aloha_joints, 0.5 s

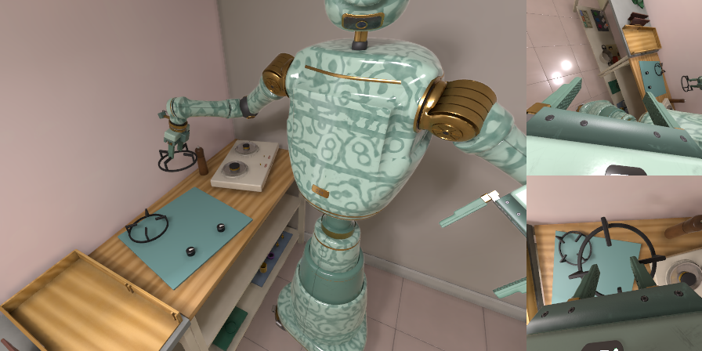R joints -24 48 40 108 78 -114 -93, 273 -630 287, 16 -31 -94, -89 -45 0, 55. L joints -35 45 67 140 -108 105 -27, 261 368 463, 53 -52 -67, -31 -85 41, 110. Torso joints 493. Base. Camera 686 335 842, -56 -59 -58, -70 71 -6
[-0.613, 0.778, 1.168, 2.435, -1.891, 1.837, -0.477, 1.00, -0.416, 0.846, 0.704, 1.878, 1.358, -1.997, -1.616, 0.50, 0.493, 0.000, 0.000, 0.000]

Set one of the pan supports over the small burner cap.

[-0.612, 0.782, 1.174, 2.434, -1.888, 1.841, -0.475, 1.00, -0.628, 0.639, 1.018, 1.992, 1.368, -2.041, -1.655, 0.53, 0.491, 0.000, 0.000, 0.000]
